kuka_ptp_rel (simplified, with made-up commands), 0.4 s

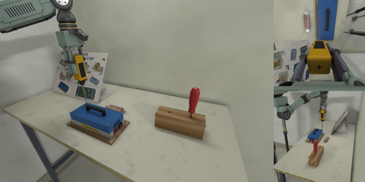R joints -77 110 65 104 64 107 54, 628 143 1048, 0 0 -100, -100 -1 0, 41. Torso joints 618. Base. Camera 274 -333 1182, 80 42 -43, 46 -89 -3

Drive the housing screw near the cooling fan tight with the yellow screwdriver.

PTP_REL {A1 -0.49, A2 -1.11, A3 0.95, A4 1.66, A5 0.99, A6 -1.10, A7 -0.34}
GRIP(31.8)
